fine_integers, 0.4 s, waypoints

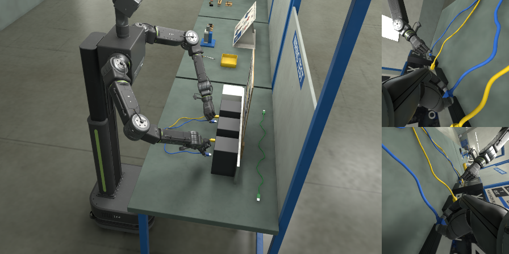R 532 -215 67, 44 0 -90, 0 100 0, 4, tips 16 27 104, 16 50 106, 5 38 52, -8 36 47, -19 35 42. L 531 74 65, 44 0 -90, 0 100 0, 3, tips 13 -29 104, 14 -53 105, 5 -38 53, -8 -36 47, -18 -35 43. Base. Camera 603 -1585 1329, -9 78 -62, 99 15 5
53201,-21524,6674,-50,26853,2,435,1578,2696,10431,1617,4984,10562,549,3797,5222,-819,3639,4686,-1851,3531,4245,53070,7428,6530,-45,26843,26,305,1293,-2948,10383,1370,-5255,10484,524,-3771,5265,-811,-3570,4723,-1829,-3497,4259,0,0,0

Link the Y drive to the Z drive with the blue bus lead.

53916,-21404,6798,-164,26887,199,0,1676,4401,9826,1611,3305,9864,552,3799,5214,-833,3570,4665,-1827,3534,4240,53749,7453,6383,-108,26846,-286,0,1477,-4534,9745,1621,-3720,9895,524,-3777,5264,-818,-3587,4721,-1780,-3421,4335,7,-2,-1
